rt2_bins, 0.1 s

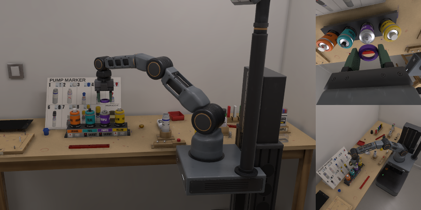R 523 -361 197, 0 1 -100, -100 -3 0, 48. Base. Camera 384 1246 647, -8 -95 -29, -100 8 1

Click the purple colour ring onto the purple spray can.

0 128 127 124 128 128 128 151 128 128 128
